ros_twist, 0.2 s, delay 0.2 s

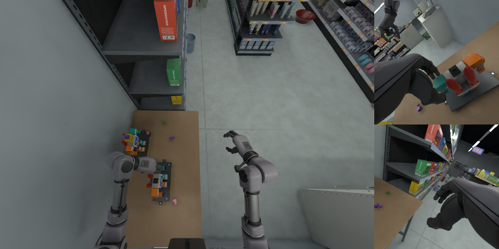R 404 -214 331, 31 29 -90, 94 7 34, 50, tips 15 15 124, 23 79 125, 5 79 125, -11 40 66, -27 37 60. L 269 194 233, -2 0 -100, 4 100 0, 48, tips 15 -15 125, 23 -78 126, 5 -78 126, -11 -40 65, -27 -38 59. Base. Head 0 66. Camera 219 0 980, 41 0 -91, 0 -100 0

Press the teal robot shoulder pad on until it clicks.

right_twist: {linear: {x: 0.000, y: 0.000, z: 0.000}, angular: {x: 0.00, y: 0.00, z: 0.00}}
right_gripper: {position: 0.050}
right_thumb: {thumb_x: 0.000, thumb_y: 0.000, thumb_z: 0.000}
right_index: {index_x: 0.000, index_y: 0.000, index_z: 0.000}
right_middle: {middle_x: 0.000, middle_y: 0.000, middle_z: 0.000}
right_ring: {ring_x: 0.000, ring_y: 0.000, ring_z: 0.000}
right_little: {little_x: 0.000, little_y: 0.000, little_z: 0.000}
left_twist: {linear: {x: 0.001, y: 0.001, z: 0.004}, angular: {x: 0.00, y: 0.00, z: 0.00}}
left_gripper: {position: 0.048}
left_thumb: {thumb_x: 0.000, thumb_y: 0.000, thumb_z: 0.000}
left_index: {index_x: 0.000, index_y: 0.000, index_z: 0.000}
left_middle: {middle_x: 0.000, middle_y: 0.000, middle_z: 0.000}
left_ring: {ring_x: 0.000, ring_y: 0.000, ring_z: 0.000}
left_little: {little_x: 0.000, little_y: 0.000, little_z: 0.000}
cmd_vel: {linear: {x: 0.000, y: 0.000}, angular: {z: 0.00}}
head: {pan: 0.00, tilt: 0.00}
